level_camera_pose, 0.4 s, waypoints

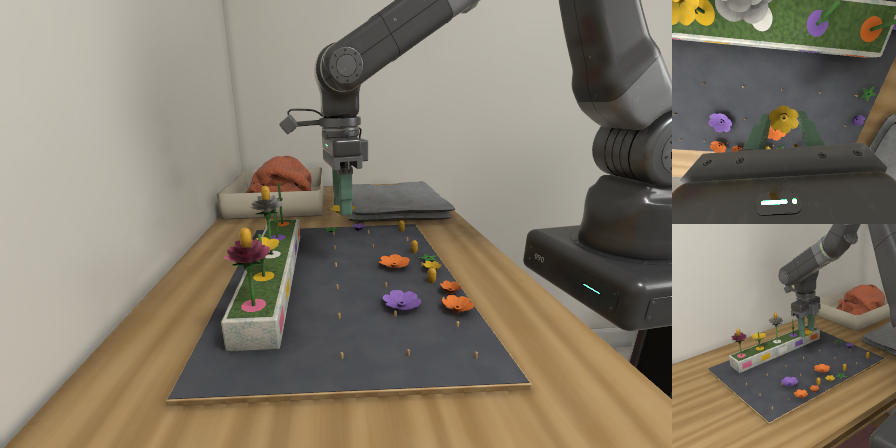R 7 179 628, 1 100 1, -20 0 98, 41. Camera 309, -1 33 95, 100 3 0
R502545407501600501480500598041

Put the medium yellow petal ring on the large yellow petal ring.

R483539382500600500491500600041
